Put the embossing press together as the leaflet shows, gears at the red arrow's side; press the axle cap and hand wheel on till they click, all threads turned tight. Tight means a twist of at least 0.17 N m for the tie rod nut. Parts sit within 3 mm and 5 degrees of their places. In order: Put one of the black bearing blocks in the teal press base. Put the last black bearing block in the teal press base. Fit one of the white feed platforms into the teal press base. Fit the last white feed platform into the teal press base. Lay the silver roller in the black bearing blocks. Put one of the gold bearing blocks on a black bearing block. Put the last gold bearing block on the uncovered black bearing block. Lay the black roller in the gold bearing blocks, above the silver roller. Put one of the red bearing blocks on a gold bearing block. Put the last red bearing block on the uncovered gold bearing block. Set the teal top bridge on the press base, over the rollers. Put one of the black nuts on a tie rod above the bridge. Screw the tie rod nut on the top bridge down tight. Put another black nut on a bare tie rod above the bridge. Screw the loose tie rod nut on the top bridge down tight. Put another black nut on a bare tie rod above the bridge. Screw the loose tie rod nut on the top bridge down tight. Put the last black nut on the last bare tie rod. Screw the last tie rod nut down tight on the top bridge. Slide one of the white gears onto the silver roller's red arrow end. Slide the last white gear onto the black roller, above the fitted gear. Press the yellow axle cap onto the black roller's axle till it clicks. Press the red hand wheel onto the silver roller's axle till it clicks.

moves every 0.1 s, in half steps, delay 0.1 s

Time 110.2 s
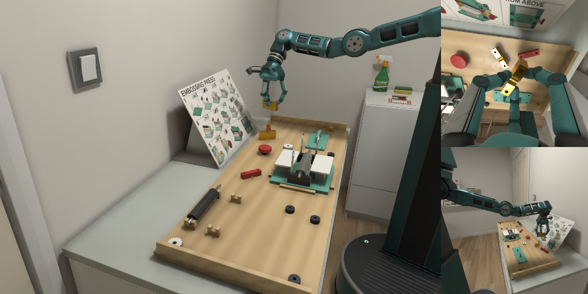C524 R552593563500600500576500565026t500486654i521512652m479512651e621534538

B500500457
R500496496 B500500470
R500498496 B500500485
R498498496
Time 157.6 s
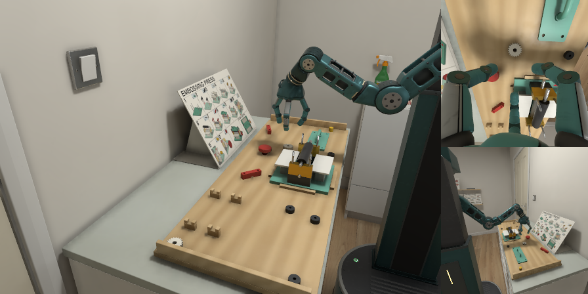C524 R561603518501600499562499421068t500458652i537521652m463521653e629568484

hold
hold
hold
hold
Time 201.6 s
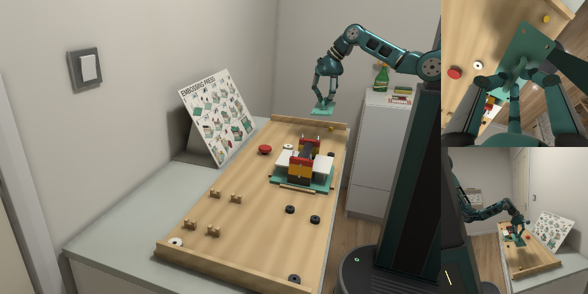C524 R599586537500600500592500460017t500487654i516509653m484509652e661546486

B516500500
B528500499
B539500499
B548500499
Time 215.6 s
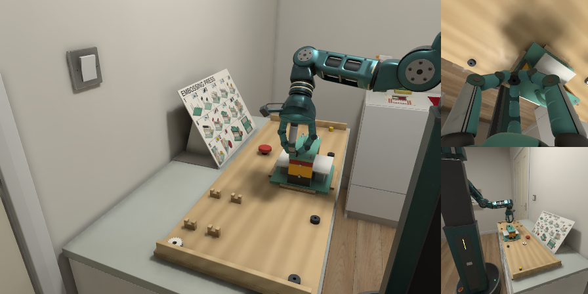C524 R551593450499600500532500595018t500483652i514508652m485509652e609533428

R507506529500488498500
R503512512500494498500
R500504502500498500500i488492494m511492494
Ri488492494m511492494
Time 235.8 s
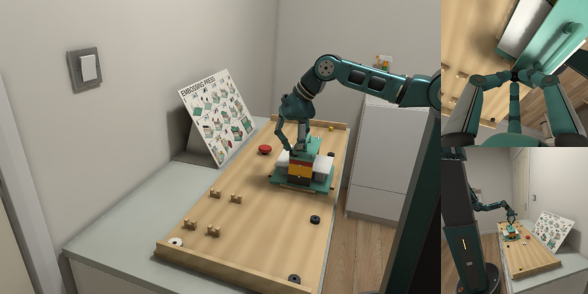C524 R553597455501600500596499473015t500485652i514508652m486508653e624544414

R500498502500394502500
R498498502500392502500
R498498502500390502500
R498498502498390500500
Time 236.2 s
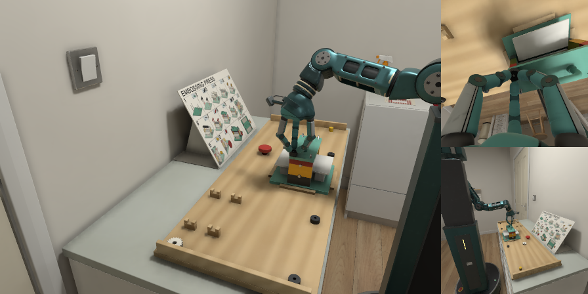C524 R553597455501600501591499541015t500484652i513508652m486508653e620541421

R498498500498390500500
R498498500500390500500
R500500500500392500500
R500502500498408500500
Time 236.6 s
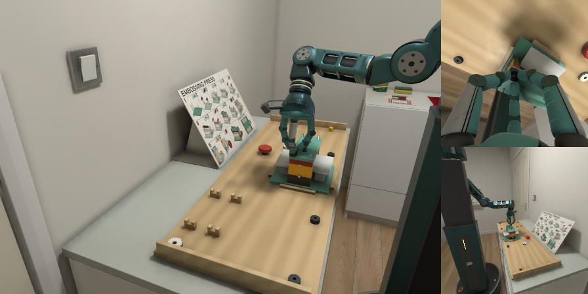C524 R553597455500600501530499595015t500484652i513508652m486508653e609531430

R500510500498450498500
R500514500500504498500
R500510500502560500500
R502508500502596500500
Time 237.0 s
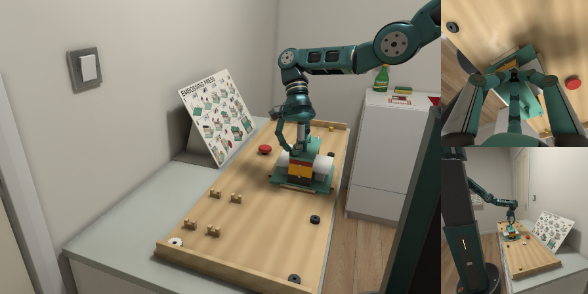C524 R552598455500600500499500600015t500484652i513507652m486508652e604527433

R502508500500610500500i501501501
R502508500500612500500t500501500
R502508498500614502500
R500508498500614502500
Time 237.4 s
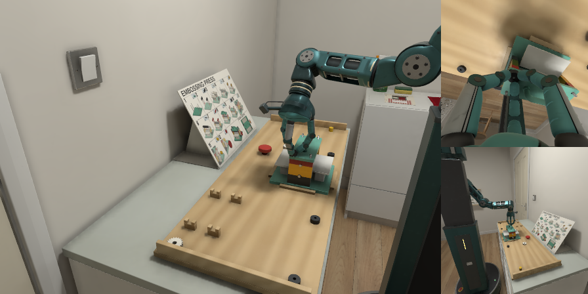C524 R553598456501600501563499577015t500483653i513508652m486508652e614536427

R500506498500612500500
R500506498500612500500
R500508498502610502500t500502500
R500504498502594502500
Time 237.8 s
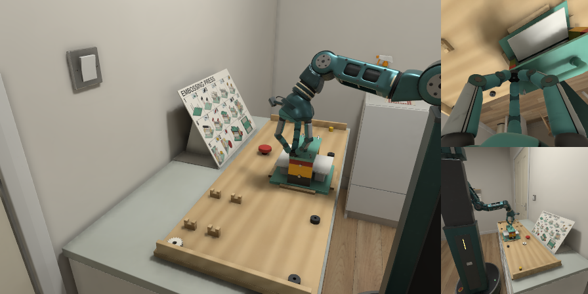C524 R553598455502600499600498504016t500484653i514508653m486508652e622543417

R498496498502554502500
R498492498502504502500
R500492498500450502500t500501499
R502496500500412500500
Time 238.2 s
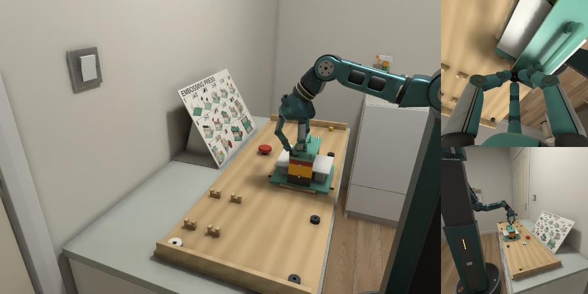C524 R553598455501600500594499466015t500485653i514508653m486508653e624545413

R500498502500396500500t500499500
R498498502500392502500
R498498502500392502500
R498500502498390500500
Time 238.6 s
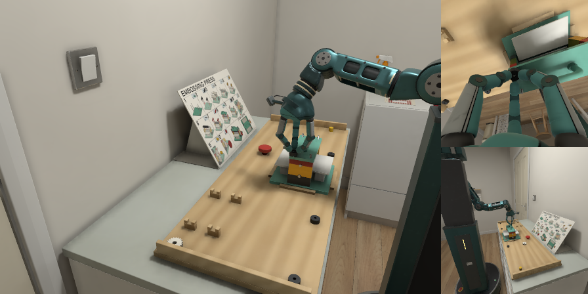C524 R553597455500600501588499547015t500485653i514508653m486508653e618540422

R498500502498390500500
R500498502500390500500
R500498500500390500500
R500500500498402500500
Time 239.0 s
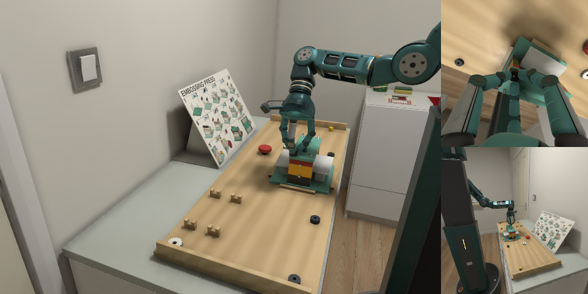C524 R553597455500600501534499594015t500485653i514508653m486508653e610532430

R498508498498442498500
R498514500500492498500
R500510502502548500500
R500510500502592500500
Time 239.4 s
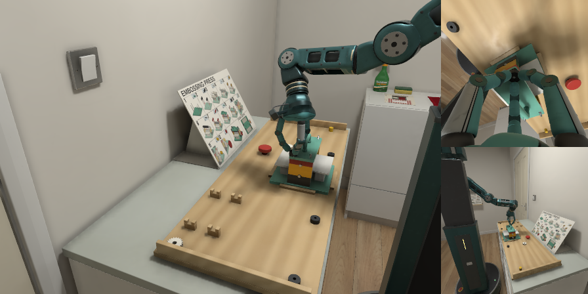C524 R553598455501600500496500600015t500484653i514508653m487508652e604526433

R500510500500610500500
R500508500500612502500
R500508500500612502500i499500499
R500508498500612502500m499501501
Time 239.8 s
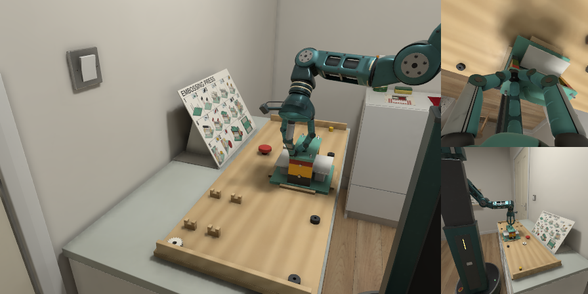C524 R553598455501600500560499580015t500484653i514508653m487508652e613535427

R500508498502612500500
R500508500502612500500
R500508500502610502500
R500506498502600502500
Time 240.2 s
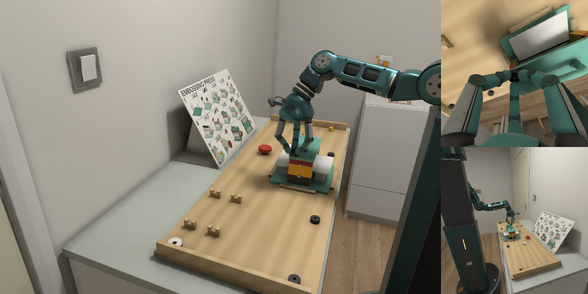C524 R553598455501600500600499499015t500484653i514508652m486508652e623544415

R500498498502564502500i499499500
R500492500500518502500
R500492500500462500500
R500494500500418500500
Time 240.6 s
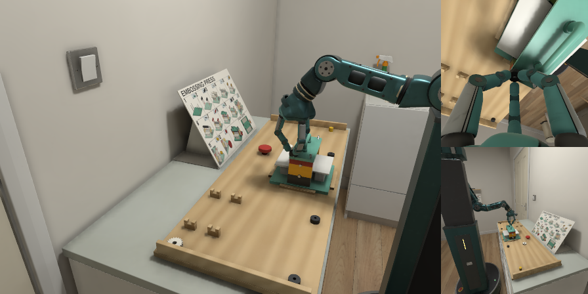C524 R553598455501600499595499468015t500484653i513508652m486508653e624544414

R500498500500398502500m501500500
R500498502500392502500i501500500
R498498502500390502500
R498500502498390500500
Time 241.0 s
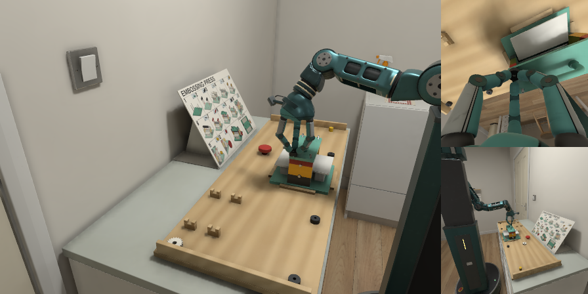C524 R553597455501600501590499543015t500484653i513508652m486508653e619540422

R498500502498390500500
R500498502500390500500
R500498500500390500500
R500500500498396500500
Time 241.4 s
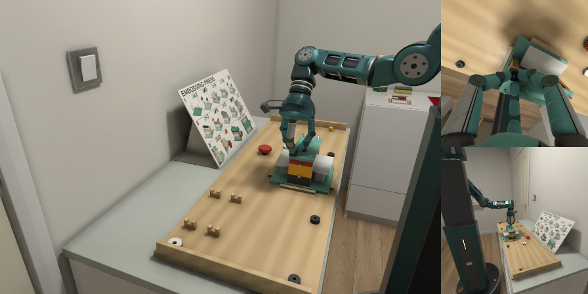C524 R553597455500600501528499596015t500484653i514508652m486508653e607529431

R498506500498434500500
R498514498500482500500
R500512500502538498500
R502508500502584500500
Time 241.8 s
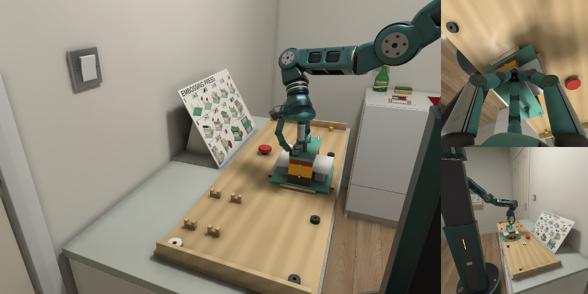C524 R552598455500600500493500600015t500484653i514508652m486508653e603525433

R502508500500606500500
R500508500500612500500
R500508500500614500500
R500508498500612502500
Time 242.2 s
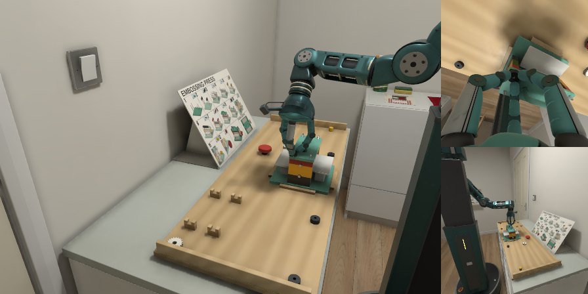C524 R553598455501600501565499576015t500484653i514508652m486508652e615537425

R500508498500612502500
R500508498502612502500
R500506498502610500500
R500506498502606502500
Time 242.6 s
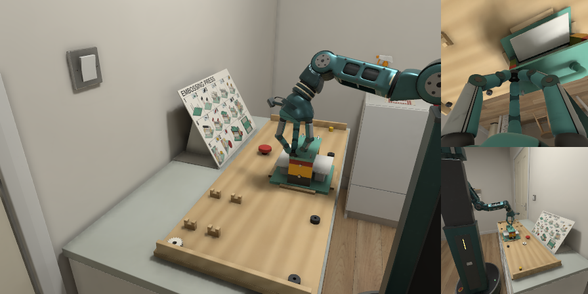C524 R553599455501600500600499503015t500484653i514508652m486508652e623544416

R498506500502572502500t500501499
R498506500502530502500m499500500
hold
Rt500501500
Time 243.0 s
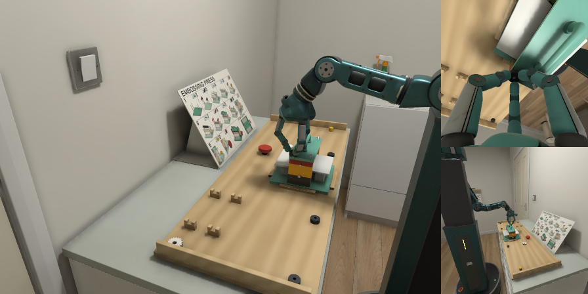C524 R553599455500600500592500462016t500484652i514508652m486508652e624545413

Rt500499500i501501501m497502500
R498498500t500492500i507504501m492505500
R500492500500498500500t500490500i509505501m490506501
R500490500498468500500t500491500i508504500
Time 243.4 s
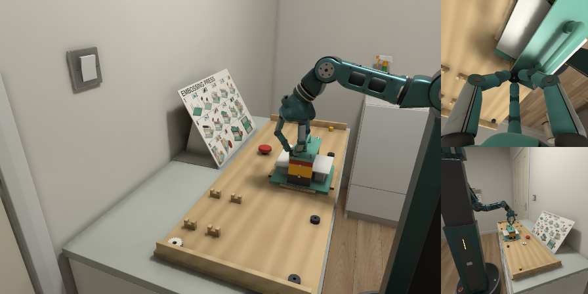C524 R553598455501600500592500462020t500482652i515509653m484509652e624545413

R500494500498432500500t500497500i504502499m498501500
R500498500500412502500
R500498500500406502500
R500500500500406500500t500501500i499500500
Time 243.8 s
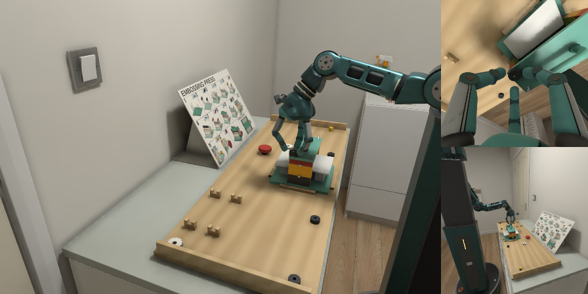C524 R553597455501600500599499513035t500474652i522513652m478513652e622543418

R498500502500406500500
R498500502498406500500
R498498502498406500500
R500498502500406500500
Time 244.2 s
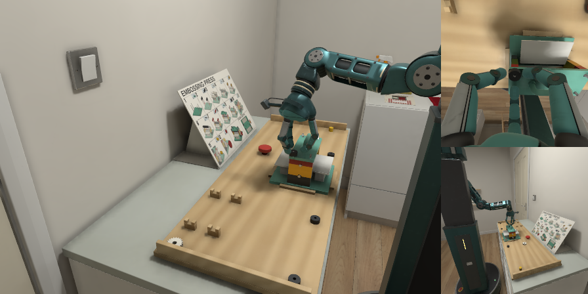C524 R553597455501600501566499575034t500475652i522512652m478513652e613536427

R500500500500410500500
R500510500498440500500
R500520500498476500500
R500518500
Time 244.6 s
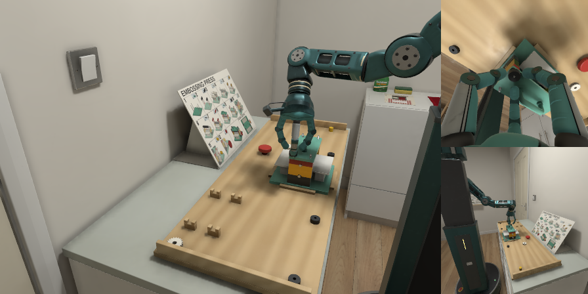C524 R553599455500600500518500598033t500475652i521512652m478513652e606528432

hold
hold
Rt500501500i499499500m500500501
Rt500506500i494497500m505497500
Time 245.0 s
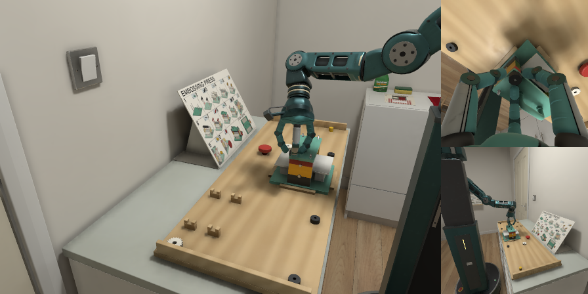C524 R553600455500600500518500598033t500475652i521512652m479512652e606528432

Rt500508500i493496500m506496500
Rt500506498i492495497m508495497
Rt500515493i480489489m520489489
Rt500523487i471483479m528484480
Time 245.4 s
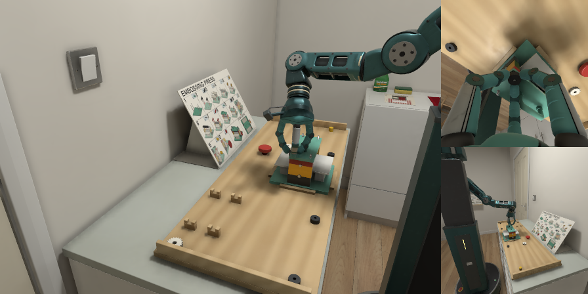C524 R553601455500600500518500598020t500482652i516509652m484509651e606528432

R500498498500502500500t500523487m528484480
R500498498500528500500t500521488i474485481m526485482
R502498500500560500500t500517491i478487485m522487485
R502498500500576500500
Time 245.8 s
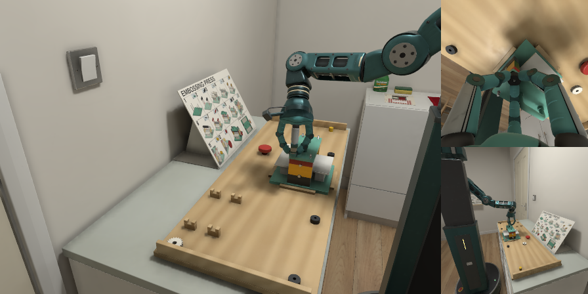C524 R552601455501600500526500597016t500484651i514508651m485509651e607530431

R502498500502578500500t500518490i476486484m524486484
R502498498502580502500t500521488i473484481m527484481
R502498498500580502500t500524486i470483477m530483477
R502498498500580500500t500525485i469482475m531482476
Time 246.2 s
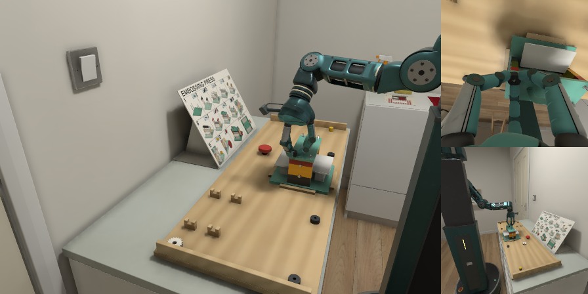C524 R553601455500600500580500560016t500484651i514508651m485508651e618540423

R500498498500580500500
R500498498502580500500
R500498498502578500500
R500498498502554502500
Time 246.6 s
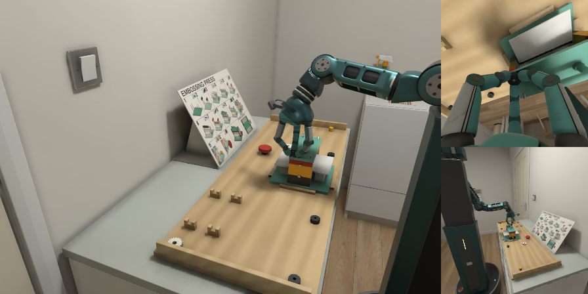C524 R553601455501600499599499512016t500484651i514508651m486508651e622543417

hold
hold
R498498500
Rt500522487i473484480m526484481
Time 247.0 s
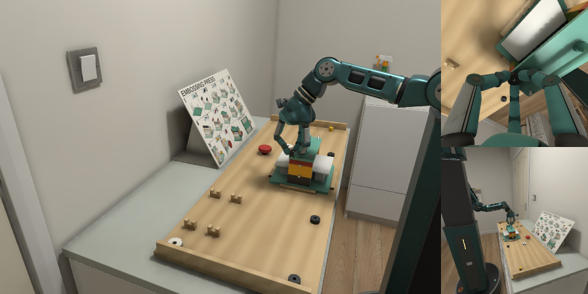C524 R553601455500600500599500488016t500483651i514508651m486508651e624544415

R498498500500502500500t500509496i488493494m512493494
Rt500499500i500500501m500500501
Rt500499500i501500500m499500500
Rt500498499i501501499m499501499
Rt500498500i501501499m499501499
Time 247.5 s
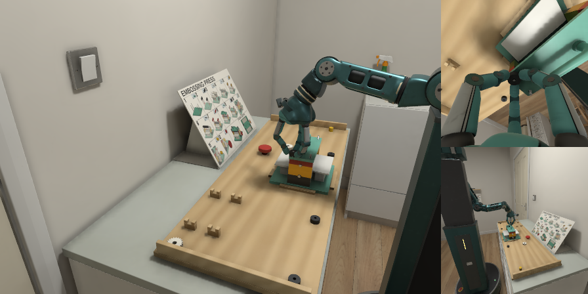C524 R553600455500600500599500487021t500481651i516509652m484509652e624544415

Rt500497500i502501499m498501499
Ri502501499m498501499
hold
Ri501501500m499501500
R500500500500496500500t500498500i502501501m498501501
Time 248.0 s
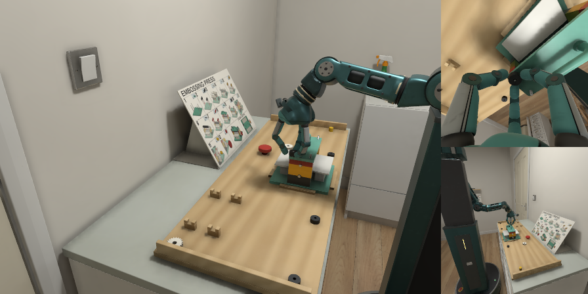C524 R553601455500600500599500487026t500478651i518511651m482511650e624544415

R502500500500466498500t500497501i503502502m497501502
R502500500500426498500
R500500500500406500500t500498501m498501501
R500500500500402500500
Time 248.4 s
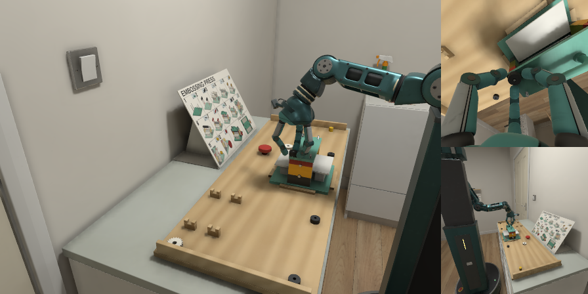C524 R553600455501600501597499524031t500476652i521512652m479512652e621542419

R500500502498400500500
R500500502498400500500m498501501
R500500502498400500500
R500500500498404500500
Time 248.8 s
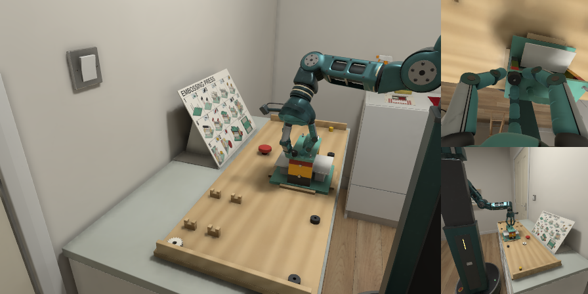C524 R553600455500600501554499584033t500475652i521512652m479512652e611533429

R500500498500436500500
R500500500500474500500
hold
hold
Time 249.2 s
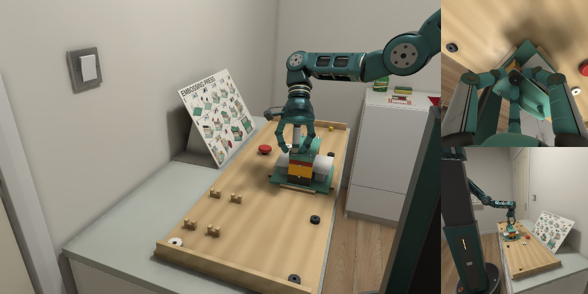C524 R553600455500600500517500599033t500475652i521512652m478512652e606528432

Rt500501500i499499500m501500500
Rt500506500i494497500m506497500
Ri495497500m505497500
Rt500509497i488493495m512493495
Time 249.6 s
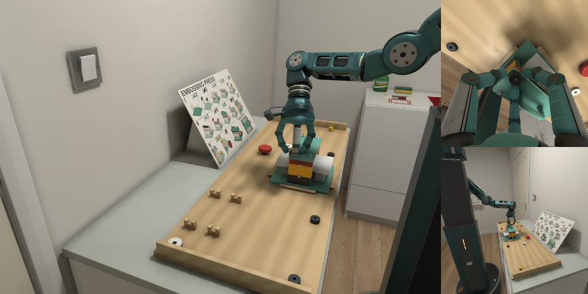C524 R553600455500600500517500598031t500477652i520512653m479512653e606528432

Rt500518491i477487486m523487486
Rt500524486i469482477m530483477
R500498498500502500500t500521488i472484479m528484480
R500498498500524500500t500524485i470483476m530483477
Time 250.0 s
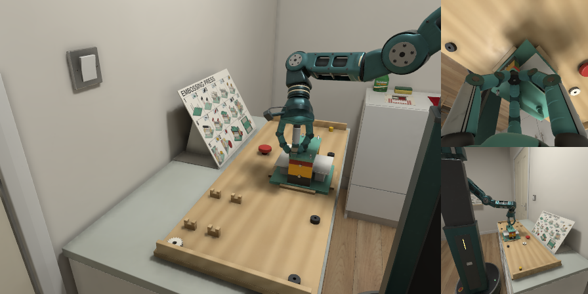C524 R553601455500600500518500598017t500483651i514508651m486508651e606528432

R500498500500556500500
R500498500500574500500
R500498498500580502500
R498498500502582502500
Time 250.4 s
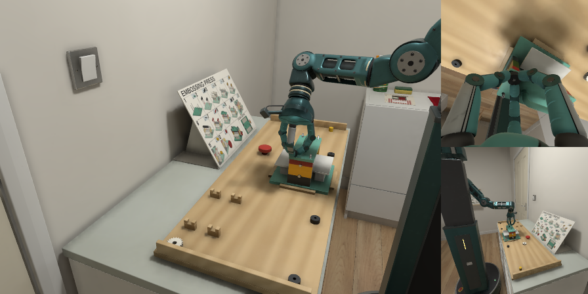C524 R553601455501600500557500582016t500483650i514508651m486508650e614536427

R498498500502580500500
R498498500500580500500
R500498502500582500500
R500498502502582500500i468481475
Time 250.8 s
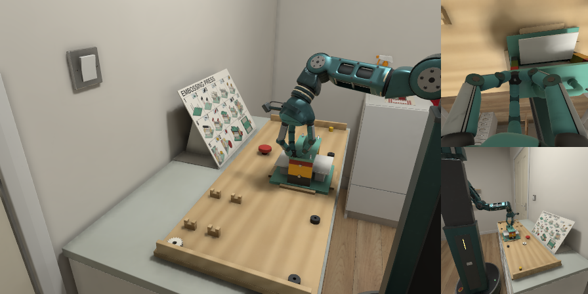C524 R553601455501600500591500542016t500485650i515509651m487508650e620541421

R502498502502580500500
R502498502500556502500
R502498502500526502500
hold
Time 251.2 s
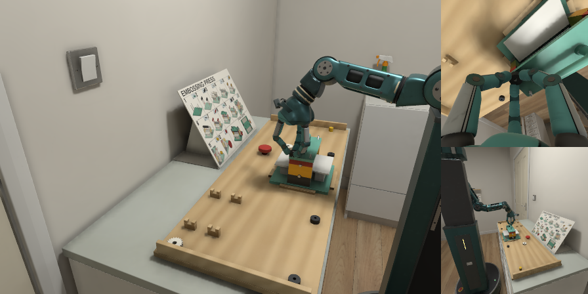C524 R552601455500600500599500489016t500485650i515509651m486508651e624544415

Rt500521487i469482476m531482476
Rt500519489i473484479m529483479
Rt500509495i487492492m514492492
Rt500499500i500500501m501500500
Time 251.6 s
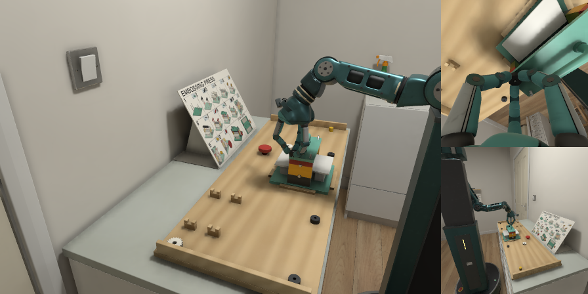C524 R552601456500600500599500488016t500485649i514508651m485509651e624544415

Ri501500500m499500500
Rt500498500i501501500m499500500
Rt500499500i501501499m499501500
Rt500498499i502501499m498501499
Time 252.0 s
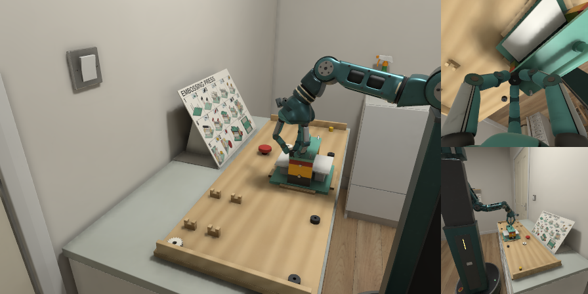C524 R552600455500600500599500487021t500482650i516509652m483510652e624544415

hold
Rm499501500
hold
R502500500500498500500t500501500
R502500500500470500500t500500501i501501500m499500500
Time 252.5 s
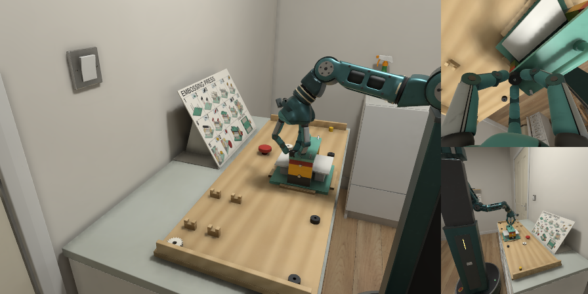C524 R553600455500600500599500488025t500481649i518510651m481511651e624544415

R502500500500430498500t500498502i502501501m499501501
R500500502500406500500t500498502
R498500502500400500500t500498501
R500500502500400500500i501501500
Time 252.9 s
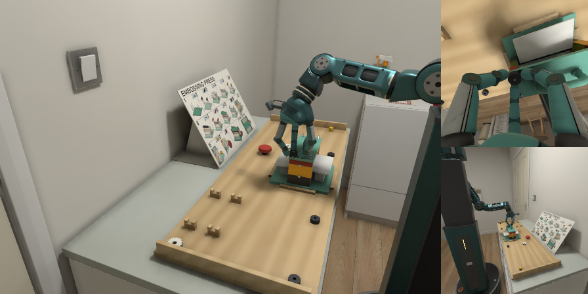C524 R553601455500600501591499541028t500479651i519511651m480511652e621542419

R500500500498402500500m499501500
R500500500498402500500
R500500500498402500500m498501500
R500500500500430500500
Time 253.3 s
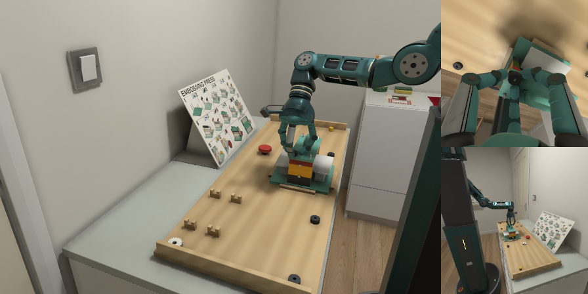C524 R553601455500600500539500592029t500478651i520512651m480512652e611534428

R498498500500470500500
hold
hold
R500500504t500498501i501501501m499501501
